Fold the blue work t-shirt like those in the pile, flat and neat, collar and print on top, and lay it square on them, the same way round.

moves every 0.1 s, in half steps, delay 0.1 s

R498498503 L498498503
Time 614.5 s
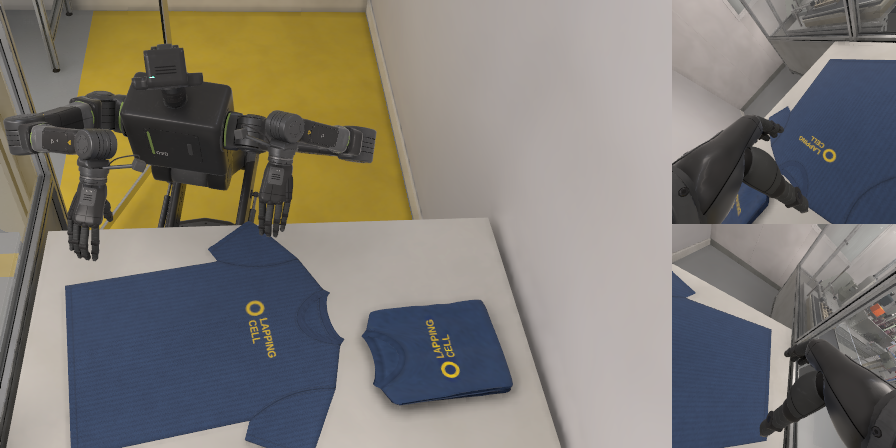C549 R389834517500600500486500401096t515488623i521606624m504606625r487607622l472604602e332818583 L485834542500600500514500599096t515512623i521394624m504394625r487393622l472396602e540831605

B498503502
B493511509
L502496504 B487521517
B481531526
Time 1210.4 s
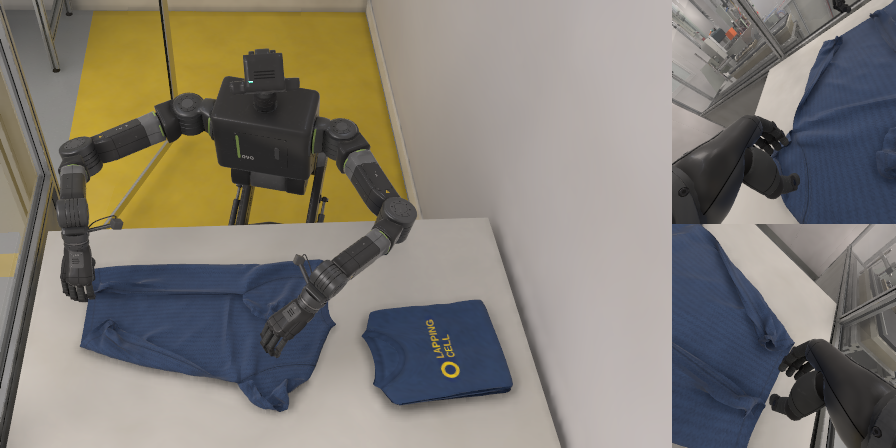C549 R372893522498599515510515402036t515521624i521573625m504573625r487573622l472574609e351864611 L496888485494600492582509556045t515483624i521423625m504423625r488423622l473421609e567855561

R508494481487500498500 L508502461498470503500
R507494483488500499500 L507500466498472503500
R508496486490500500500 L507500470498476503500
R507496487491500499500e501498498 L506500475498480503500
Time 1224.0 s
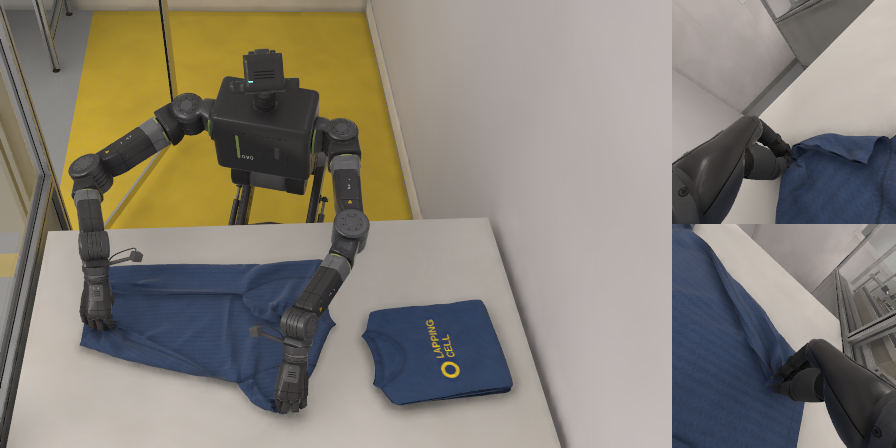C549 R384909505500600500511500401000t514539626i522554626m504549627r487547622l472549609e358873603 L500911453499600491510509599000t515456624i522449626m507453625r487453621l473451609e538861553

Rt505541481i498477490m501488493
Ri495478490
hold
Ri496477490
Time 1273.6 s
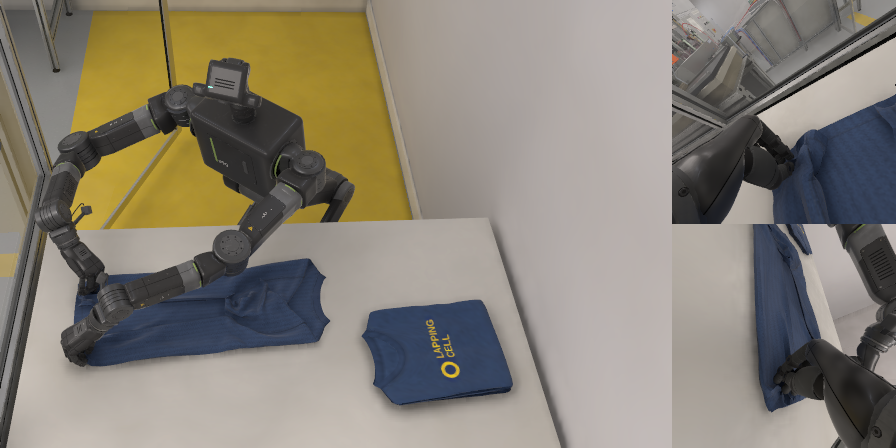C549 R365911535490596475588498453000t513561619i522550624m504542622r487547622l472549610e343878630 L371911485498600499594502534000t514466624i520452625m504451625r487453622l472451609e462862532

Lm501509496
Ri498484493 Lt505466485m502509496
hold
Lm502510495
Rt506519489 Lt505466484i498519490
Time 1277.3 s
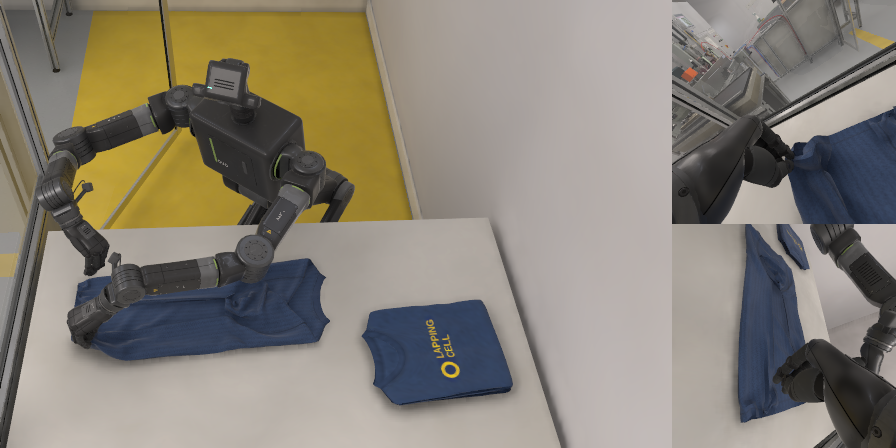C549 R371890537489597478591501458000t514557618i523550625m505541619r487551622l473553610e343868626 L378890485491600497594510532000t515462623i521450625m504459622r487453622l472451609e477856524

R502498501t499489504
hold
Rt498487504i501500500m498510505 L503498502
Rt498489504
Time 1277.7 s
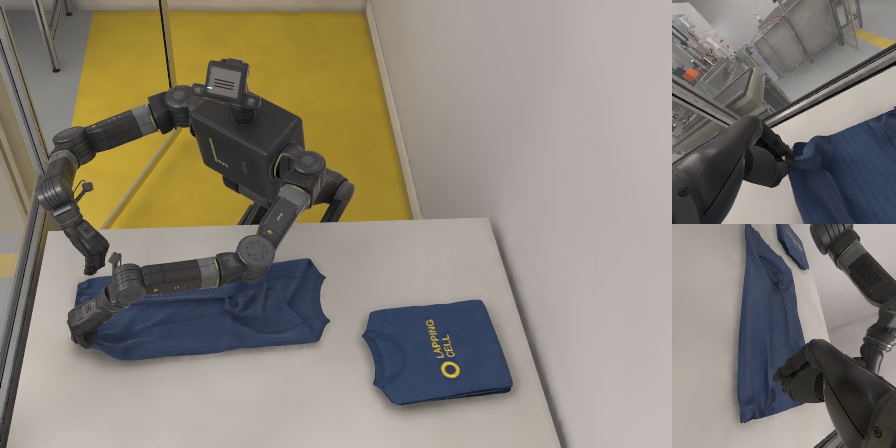C549 R371890537489597478591501458000t514556618i524551626m505541619r487551622l473553610e342868626 L378890485491599497594510532000t515462623i521450625m504459622r487453622l472451609e477856523

Ri501500499
Rm497510505
Rt497489505i500501499
Ri500502499
Rt497490505i501502499m497509506 L499502502
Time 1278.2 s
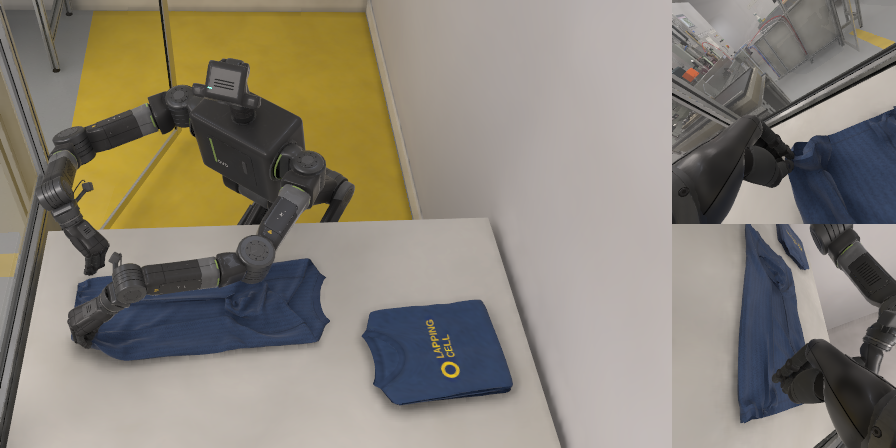C549 R371890537489597478591501458000t514555619i525550626m504542619r487551622l473553610e342868626 L378890485491600497594510532000t515462623i521450625m504459622r487453622l472451609e477856523

Rt496489505i501502499m497509506 L494508501
Rt496489504 L492516501501498498500
Rm498507504 L490520500501498496500e476500512
Rm498507503 L487526501501498496500e471502513
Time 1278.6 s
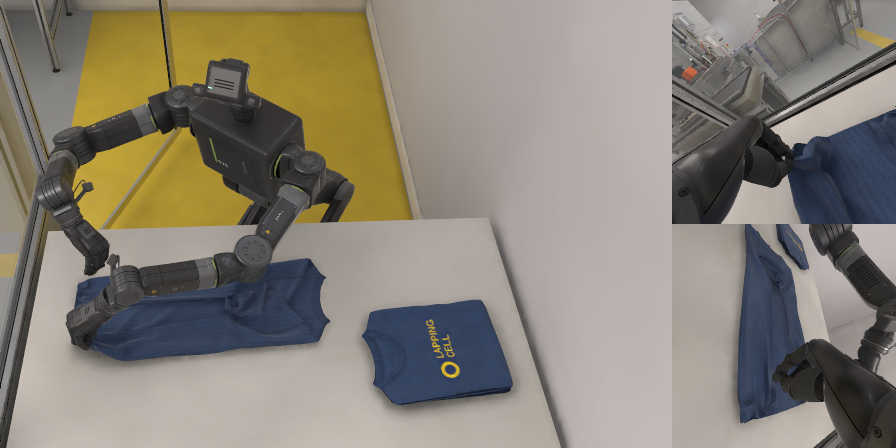C549 R371890537489597478591501458000t514555620i525550624m503544621r487551622l473553610e342868626 L377892485491600497594509533000t515462623i521450625m504459622r487453622l472451609e476856524

L484530501e469506515
L487534501502498497500e468512517
Ri501502501 L487534501
L489536502501498496500
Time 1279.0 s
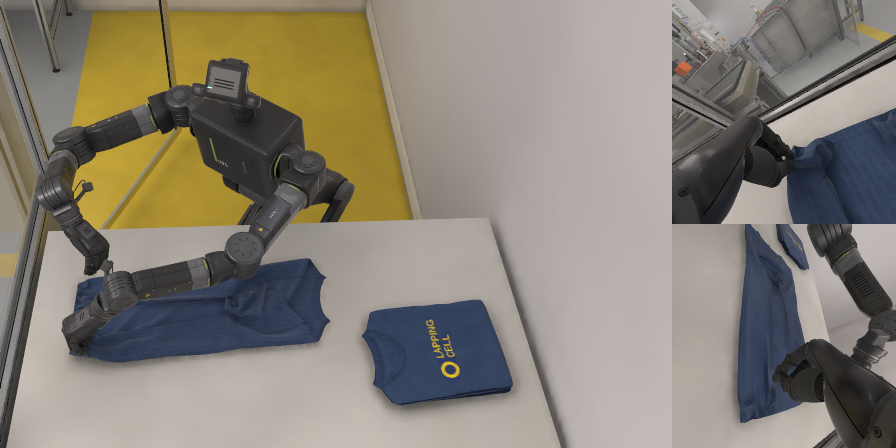C549 R371890537489597478591501458000t514555619i525550624m503544621r487551622l473553610e343868626 L374898485494600498594506534000t515462623i521450625m504459622r487453622l472451609e470857527

L490534500
L492530501
L494528501
L496522502500500500500
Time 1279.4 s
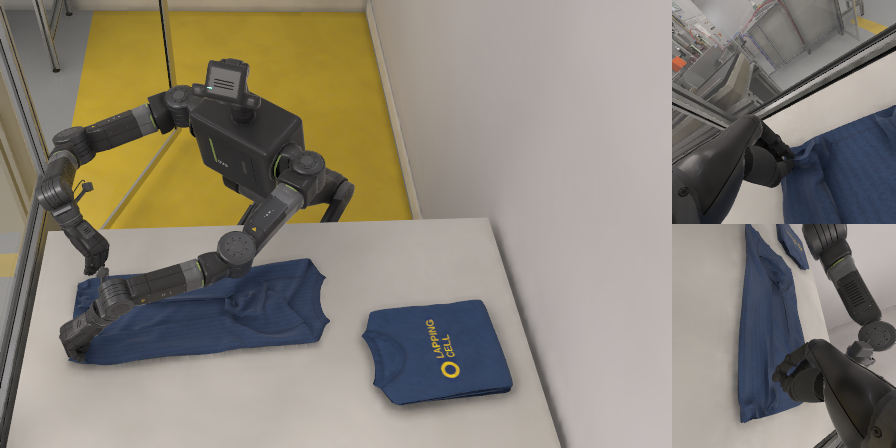C549 R371890537489597478591501458000t514555620i526551625m503544621r487551622l473553610e342868626 L371905485496600498594505535000t515462623i521450625m504459622r487453622l472451609e465860529

L500518500
L499512502501500498500
L500508503
hold
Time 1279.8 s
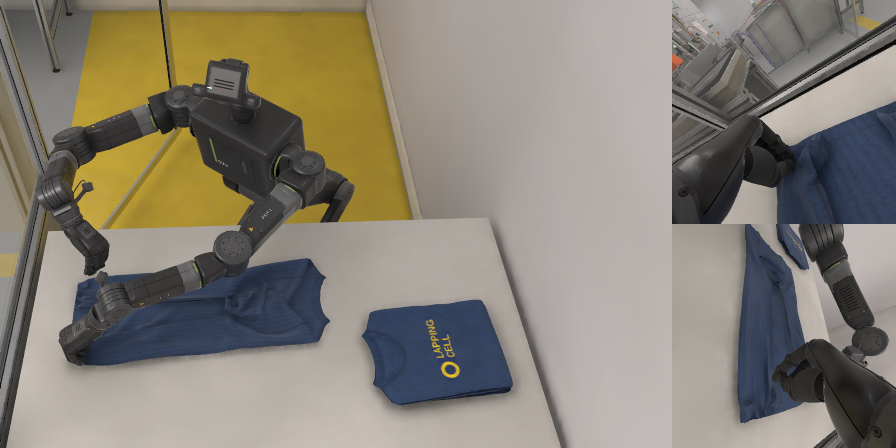C549 R371890537489597478591501458000t514555620i526551625m503544621r487551622l473553610e342868626 L370909484497600499594504535000t515462623i521450625m504459622r487453622l472451609e463862531

Rt495489503m499507503
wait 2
Ri501502501
L503500502
hold
L503502502
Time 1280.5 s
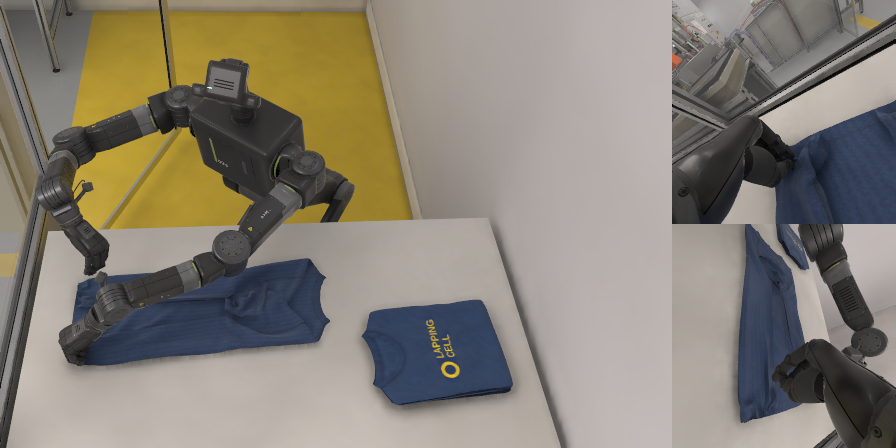C549 R371890537489597478591500458000t515554619i526551625m504544620r487551622l473553610e342868626 L370910484497600499594503535000t515462623i521450625m504459622r487453622l472451609e462862532

L503502502
L503502502
L503502502
hold
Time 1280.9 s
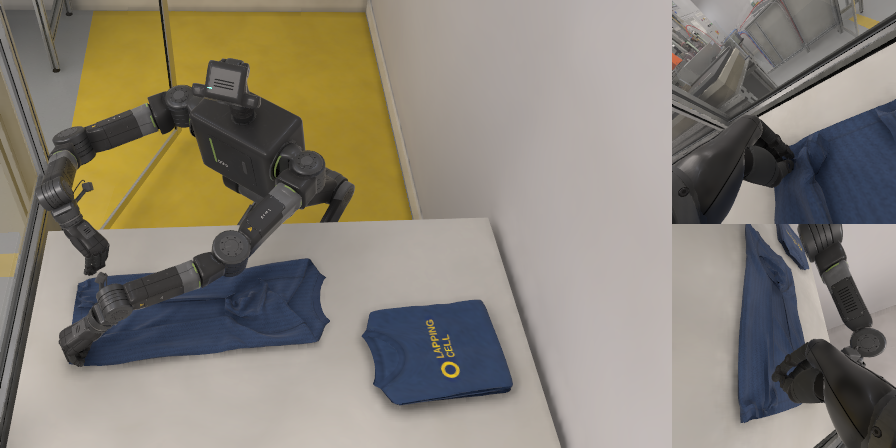C549 R371890537489597478591501458000t515554619i526551625m504544620r487551622l473553610e342868626 L370910484497600499594503535000t515462623i521450625m504459622r487453622l472451609e462862532

Ri501502501
Rt494489503
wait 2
Lt504471486i497519491m501502499r500499500l500499500
Lt503484493i499505497m500493501r500492501l499494501
Ri501501500 Lt501503499i499489500m498480503r500485501l498484501
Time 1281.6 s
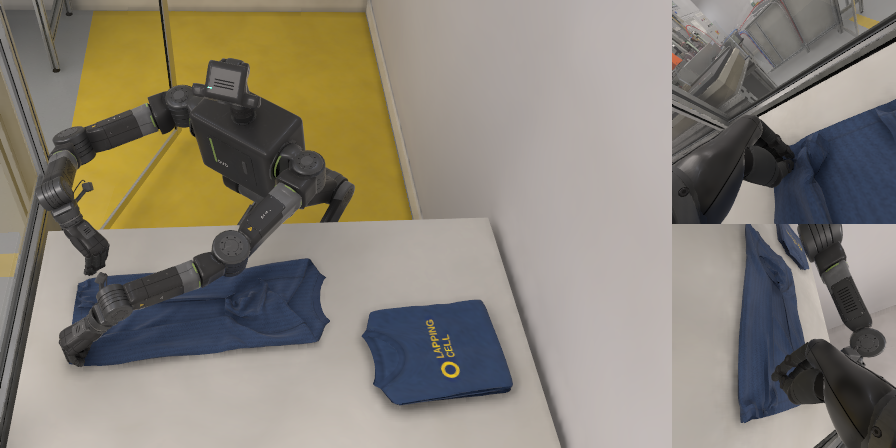C549 R371890537489597478591501458000t515554619i527552626m504544620r487551622l473553610e342868626 L370911484497600499594504535000t515462623i522450625m504458623r487453622l472450609e462863532

Lt500514501i500483501m499473505r500477501l499482500
Lt500517502i499483500m499477503r500484500
Lt500513502i499484499m501485500r500492499l501493499
Ri500501500 Lt500509501i499488499m501490499l501495499
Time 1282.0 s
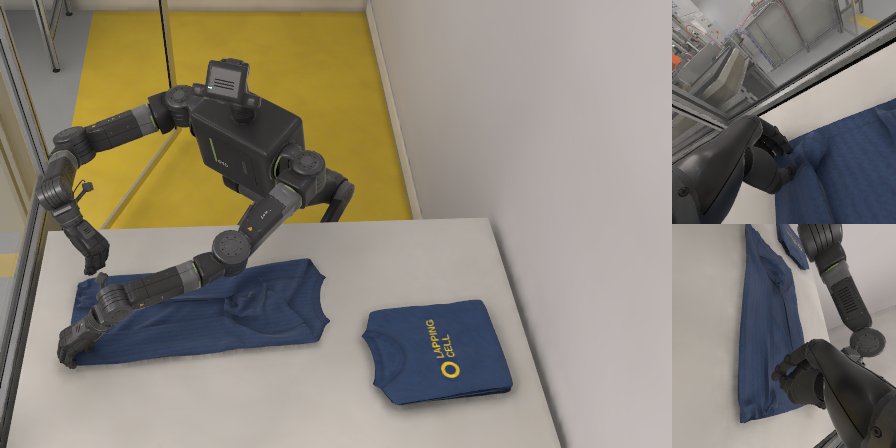C549 R371890537489597478591501458000t515554619i527552625m504544620r487551622l473553610e342868626 L370911485497600499594504535024t515473624i521434625m503433626r487431623l471432610e462863532

Li500492499m501497500
Li501500500m500503500
Lt501495500i501500501m500501500
Lt501484497i500505500m500502499
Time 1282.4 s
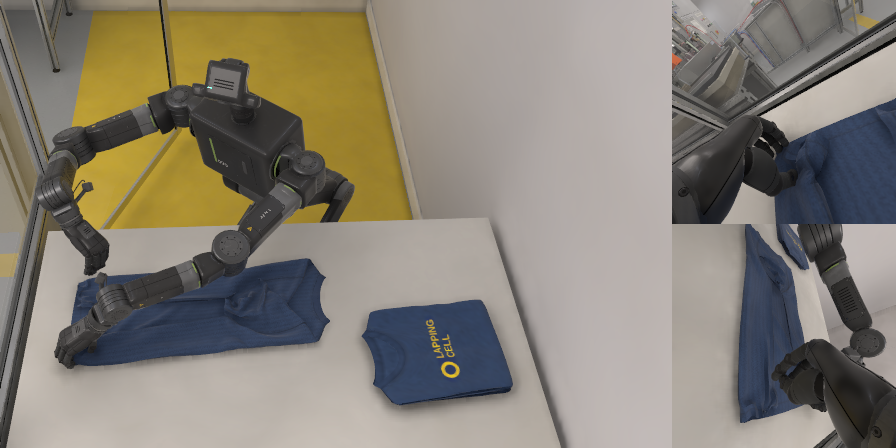C549 R371890537489597478591500458000t515554619i527552625m504544620r487551622l473553610e342868626 L370911485497600499594503535035t515477624i521426624m504429625r487430622l472428609e462862532

L504502501t502475493i500510498m500503498l500501500
Ri499500500 Lt502478493i499511498m500505499r500501500
Lt501490497i500506499r500502500l500503500
Lt500503502i500500501m500501501r500503500
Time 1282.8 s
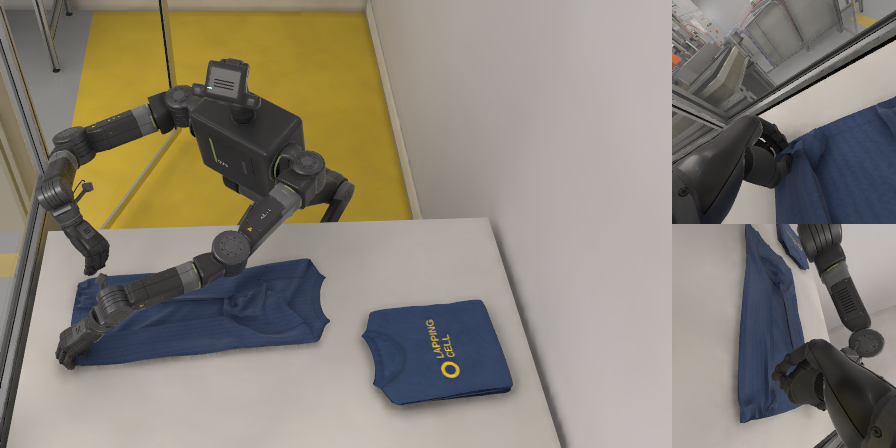C549 R371890537489597478591500458000t515554619i527553625m504544620r487551622l473553610e342868626 L370911484497600499594503535005t516454618i521436623m504432624r487431622l472429609e462863532

L503498502t499508504i500498501r500504500l500504500
L503500502t499508504i500497501
L503502502t499506503r500503500l500503500
Lt500505502
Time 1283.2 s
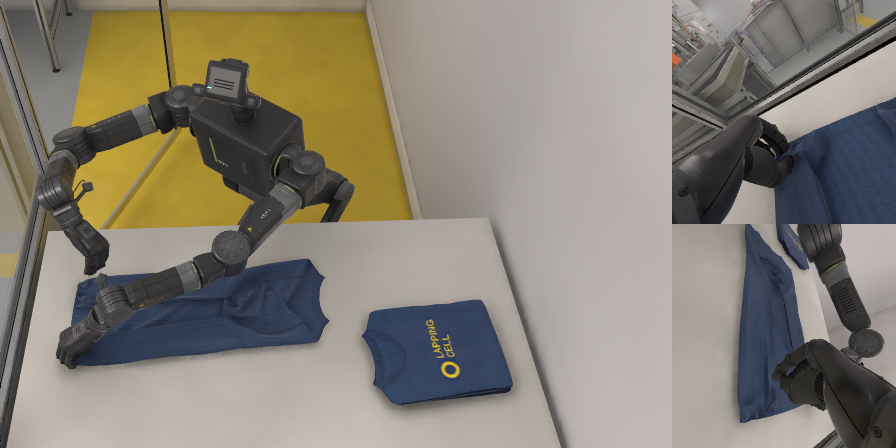C549 R371890537489597478591501458000t515554619i526553625m504544620r487551622l473553610e342868626 L370911484497600499594504535011t516460622i521434624m504433625r487435622l472433609e462863532

Lt500506502
Li500499501
Lt500506502
Ll500501500
Lr500501500
Lm500501501
Lt499506502
hold
Lt500508502i500499500m500499500r500499500l500499500
Lt500512502i500497500m500497500r500494500l500495501
Lt500516501i500496500m500495500r500491500l500491500
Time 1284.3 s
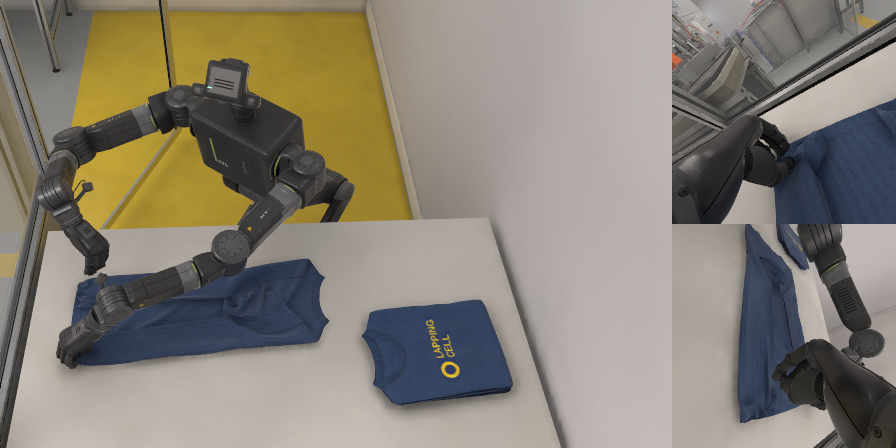C549 R371890537489597478591500458000t515553619i526553625m504544620r487551622l473553610e342868626 L370911484496600499594504535014t515462623i521432625m504433625r487437622l472435609e461863532

Lt500516501m500495500r500492500l500492500
Lt500515501m500497500
Lt500513501
Lt500511501
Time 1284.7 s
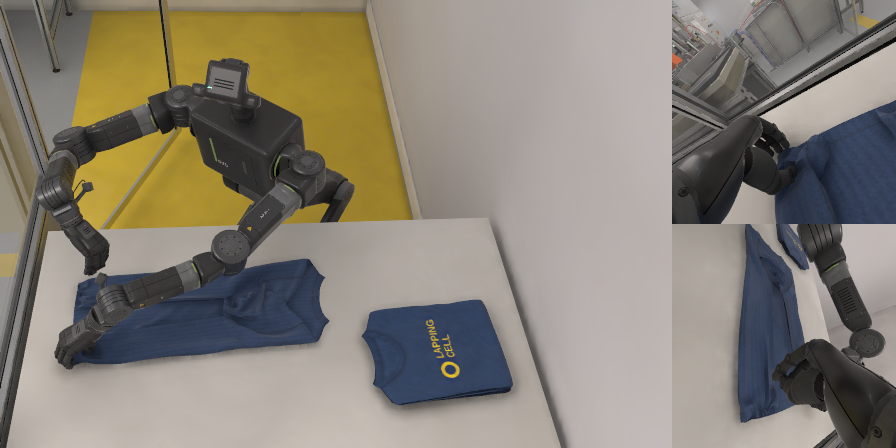C549 R371890537489597478591500458000t515553619i526553625m504544620r487551622l473553610e342868626 L370911484496600499594504535030t515474623i521428625m504428625r487428622l472426609e461863532

Lt500510501
hold
L506504502t500507501
hold
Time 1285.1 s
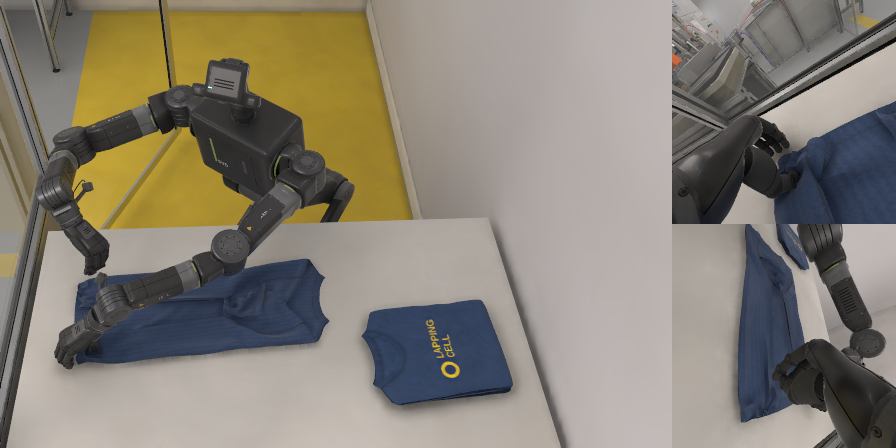C549 R371890537489597478591500458000t515553619i526553625m504544620r487551622l473553610e343868626 L370911485497600499594503535038t515481624i521428625m504428625r487427622l472425609e461863533

L504502501t500504501
hold
Lt500502501
L506502502t500501501
hold
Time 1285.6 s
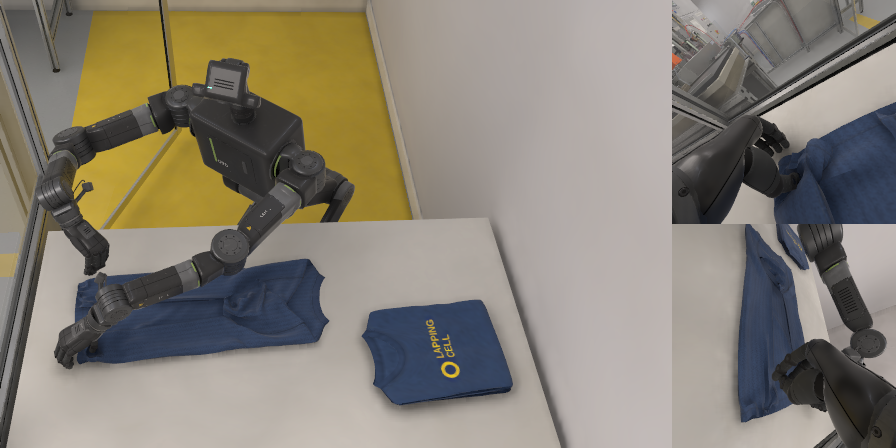C549 R371890537489597478591500458000t515553619i526553625m504544620r487551622l473553610e342868626 L370911484497600499594503535039t515482625i521428625m504428625r487427622l472425609e461862533

Lt500501500
Lt500500499
hold
Lt500499500
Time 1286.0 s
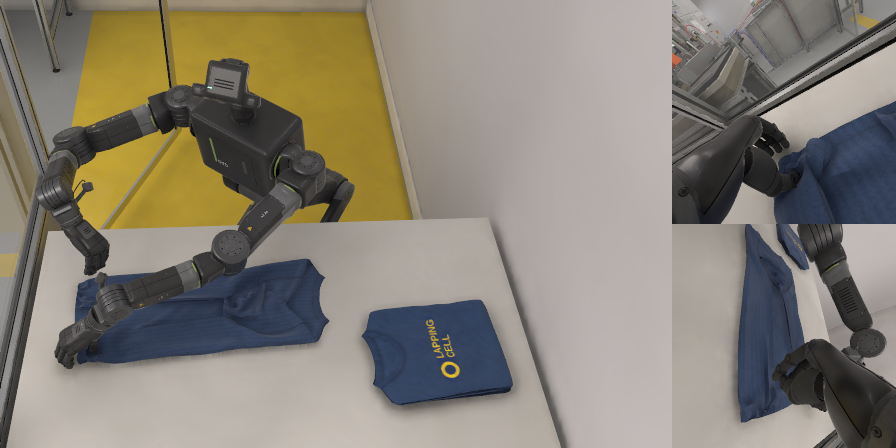C549 R371890537489597478591500458000t515553619i526553625m504544620r487551622l473553610e342868626 L370911485497600499594503535038t515481625i521428625m504428625r487427622l472425609e462862532

Rm498507504 L503500502
L503496502t500498500
L504490501
L503482500499498502500t500498500
L503474500499496502500
L503470500499494502500
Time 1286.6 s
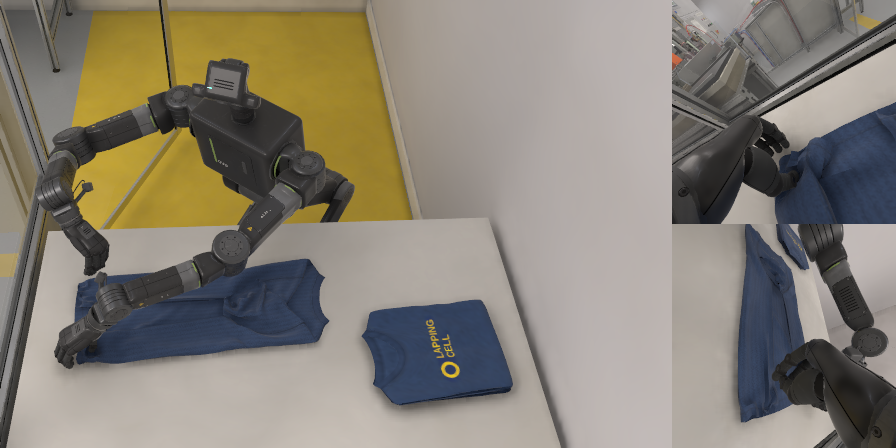C549 R371890537489597478591500458000t515553619i526552625m504544620r487551622l473553610e342868626 L370909484497600499593503535036t515479624i521428625m504428625r487427622l472425609e462862532

L503472500499488502500
L502476497499476502500
L502482494499470502500
L500486493499472502500
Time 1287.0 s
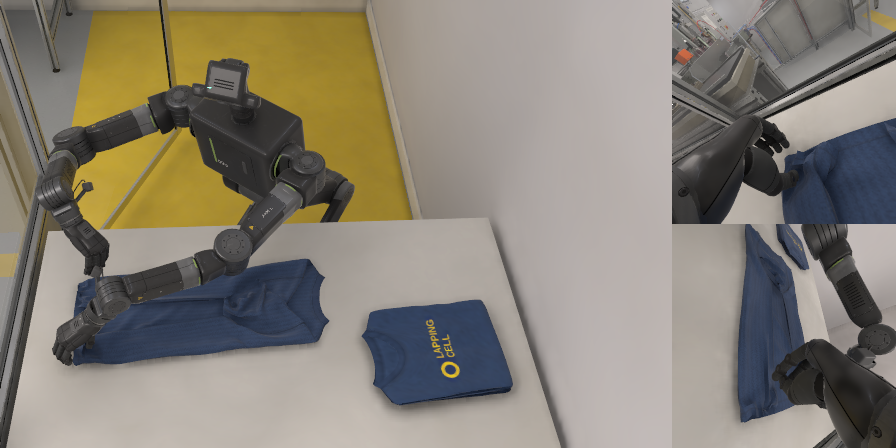C549 R371890537489597478591501458000t515553619i526552625m504544620r487551622l473553610e342868626 L370904484496600498590505544035t515479625i521428625m504428625r487427622l472425609e463859531

L500490497499482502500
L502494501499492502500
hold
L504498501
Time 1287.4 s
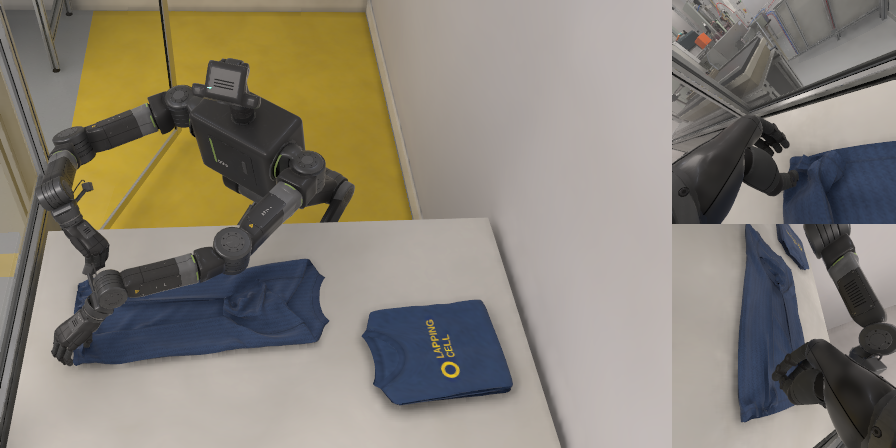C549 R371890537489597478591500458000t515553619i526552625m504544620r487551622l473553610e342868626 L369903483495600497583506555035t515479625i521428625m504428625r487427622l472425609e463858531

hold
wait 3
L502500504
Ri500499499
hold
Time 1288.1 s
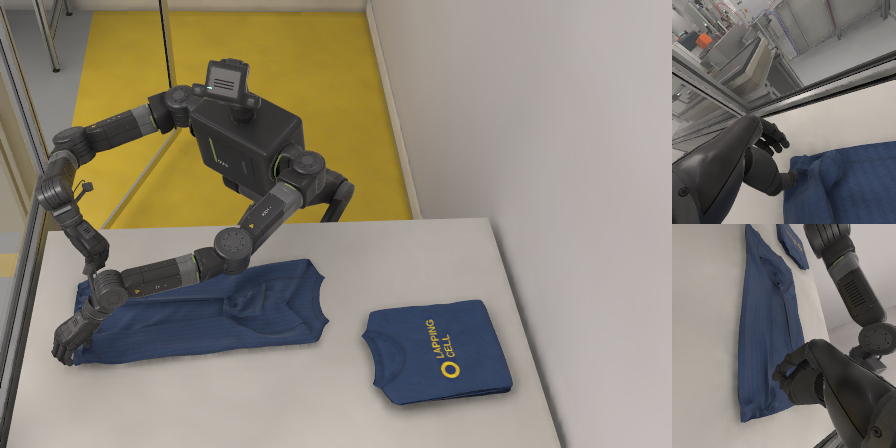C549 R371890537489597478591501458000t515553619i526552625m504544620r487551622l473553610e342868626 L369903482495600496583506556035t515479625i521428625m504428625r487427622l472425609e464858531

hold
Rt495492502i500501500m498505503
Rt494483505i500509502m498503500r501497498
Rt492467508i498532505m500496485r503488486l504493495
Rt490445505i496542502m501496468r504483465l509483479
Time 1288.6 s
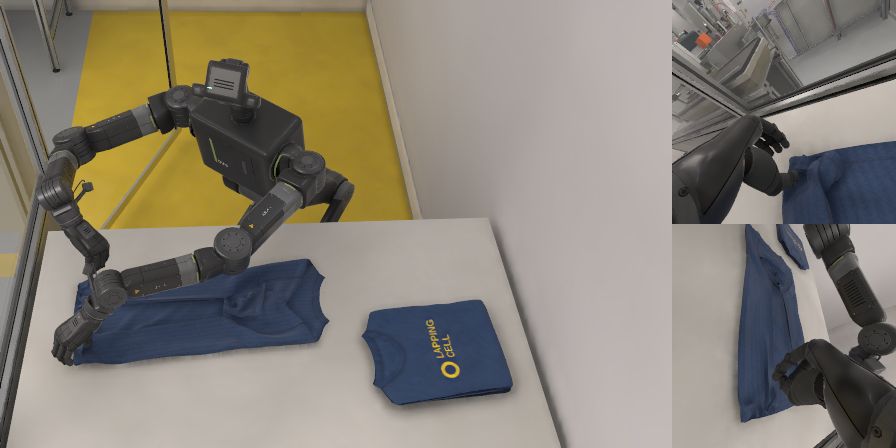C549 R371890537489597478591500458000t515552619i526554625m504544619r487551621l473553610e342868626 L369903483495600496583506555035t515479625i521428625m504428625r487427622l472425609e464858531

Rt493447500i495535498m500501459r503490457l507484461
Rt501464495i496523495m499504474r500502466l502497461
Rt505481496i497516495m500504488r499505483l499502476
Rt504492498i496510496r499502494l499502492
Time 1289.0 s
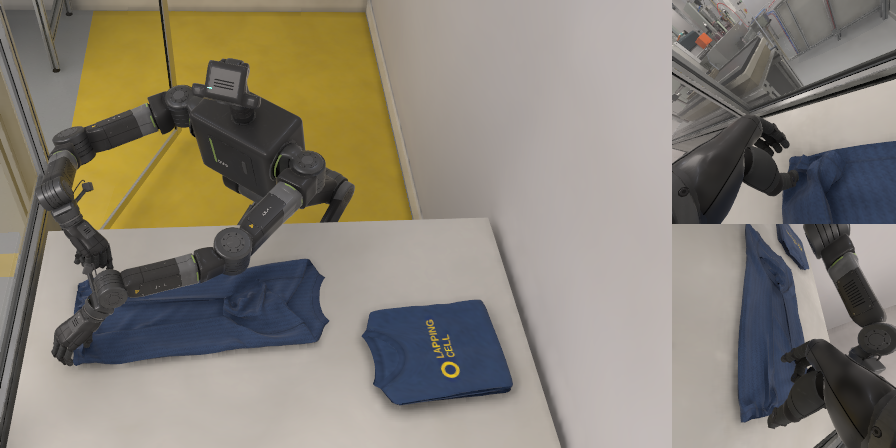C549 R371890537489597478591500458061t508494624i522597627m504543578r491536575l480536571e342868626 L369903483495600496583506555035t515479625i521428625m504428625r487427622l472425609e464858531

Rt502498500i496504498r499501496l499501496
Rt501500500m501500499
Rt501501501i498504499
Rm501500500r500501499
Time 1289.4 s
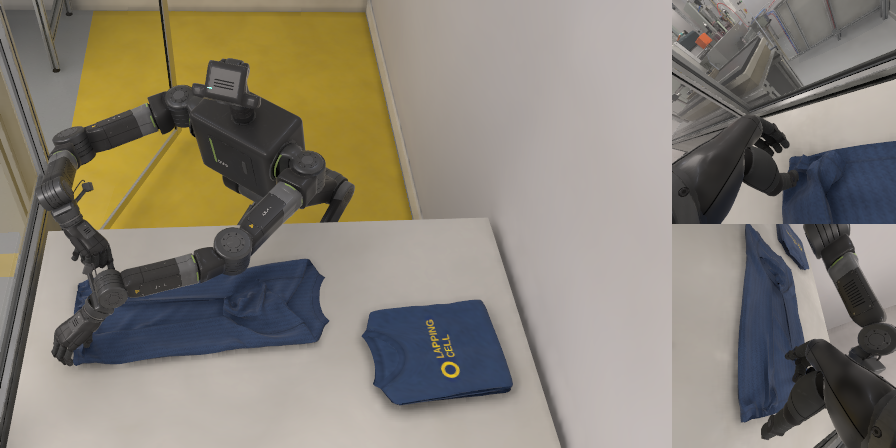C549 R371890537489597478591500458072t512486622i517602625m505544574r490539567l479539561e342868626 L369903483495600496583506555035t515479625i521428625m504428625r487427622l472425609e464858531

Rt501501500
Rt501504501i499496501 Lt500496500i500504500m500504500r500504500l500504500
R499498502t501510502i499490502 L504496501500498500500t500494499i500503499m500502499
R494500501t501514502i499485502 L503496500t500499500i500501500m500501500r500501500l500501500
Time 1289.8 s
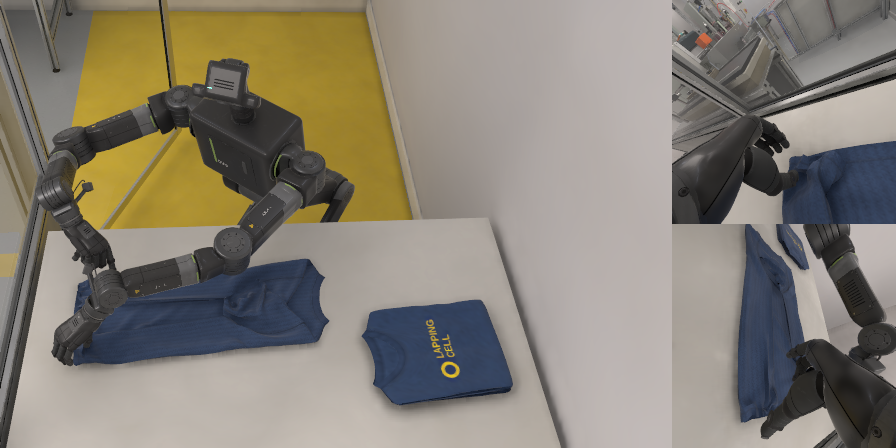C549 R371890537489597478591501458072t513488623i516605624m505544574r490540566l478539560e342868626 L369903483495600496583506556034t515478625i521429625m504429625r487428622l472426609e464858531

R492502501497502500500t501512501i499486500m501499500 Lt500496499i500502500m500501500r500501500l500501500
R490504500t501508500i500489499 L503498500501500498500t501489497i500506499m500503499
R487506501494504501500i500490500 L501498498501498498500t500501500i501500500m499500500
R484508501493504503500t500503498i500488500 L501498498t499504501i500498500m500501500
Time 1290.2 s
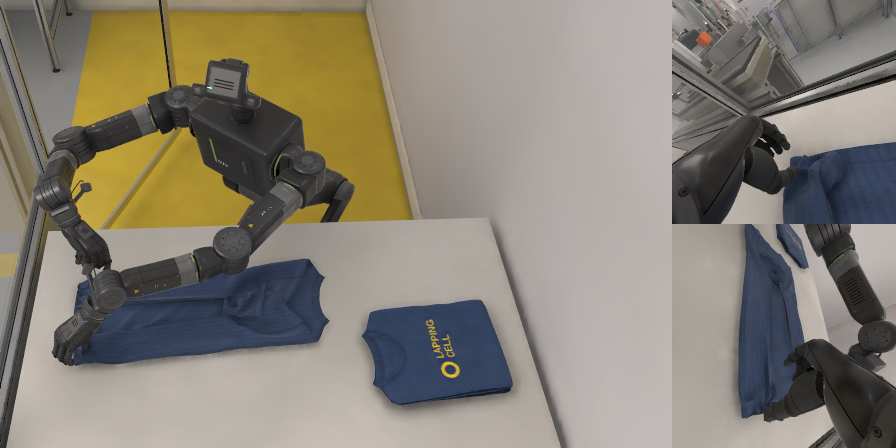C549 R370890537489597477590500457046t515504626i515587625m506543574r490540566l478539560e342869627 L369903482496600497582505556023t516471623i521433625m504431625r487431622l473429609e463858531

R482510502493504503500t500508499i500487500e493502517 L502498497501498498500t499506502i500497501m500500501
R480510500493504503500t500512500i500488500 L502498497501498498500
R480512500492506501500t500512500i500495500 L502498497501496498500
R482514502492506501500t500511500i500497500 L502498497
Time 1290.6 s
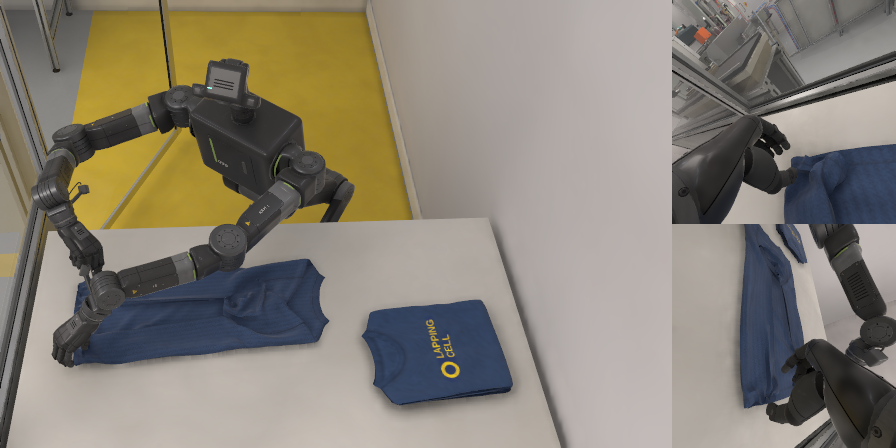C549 R365893537487595473589499455031t515511624i515572625m507543574r490540566l478539560e341869630 L369903481497600498582504557028t515475625i521431626m504432625r487431622l473429609e460858533

R484514501490506503500t500510500 L501498498501496498500
R487514501490506503500t501502500i501493499l500500499 L503500500
R490516500490506503500t500499500i500499500 L503500500501496498500
R492516501493504503500t500502500 L503500500
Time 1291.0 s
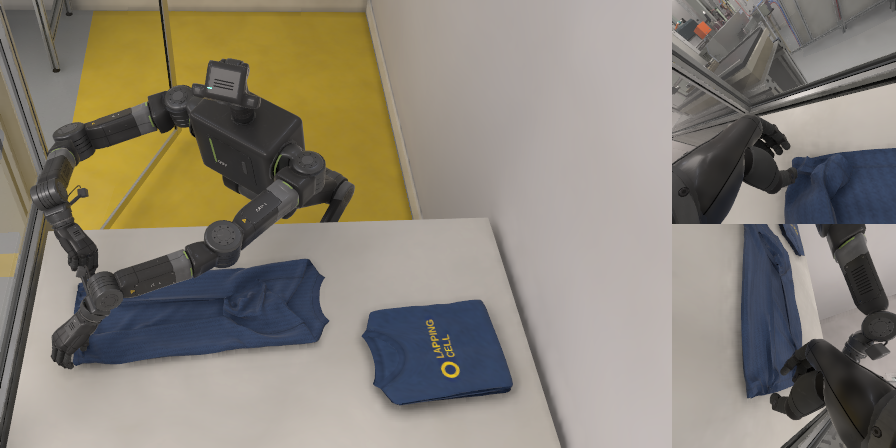C549 R362896536485593468587497451017t515523624i515568625m507543574r490540566l478539560e340872634 L369903480498600499580502560028t515475625i521431626m504432625r487431622l473429609e457857535

R494518501494504501500t501511498i501492498m500500499r500500499l501500499 L503500500
R494516501t499500500i500501500l501500500 L506502499500498500500
R496518499497502500500t499500501m500501500r500500501 L504504501501498498500
R496516499496502502500r500500501 L504506501
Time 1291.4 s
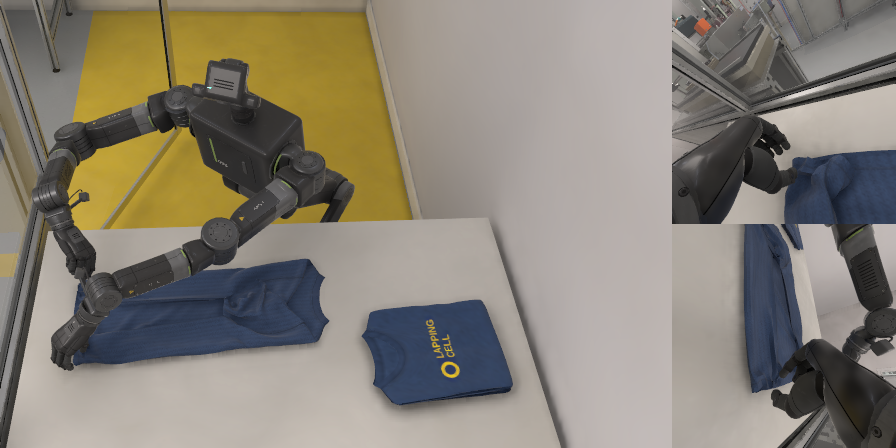C549 R360900536483592465586496449010t516528623i516563624m507543573r490540565l479539559e339875637 L368904480499600499579501561028t515475625i521431626m504432625r487431622l473429609e455857537

R499518502 L503504502
R500516503497500500500 L503504502500498500500
R502512501 L504504501e479498522
R500510500497500500500 L506504502e476498522
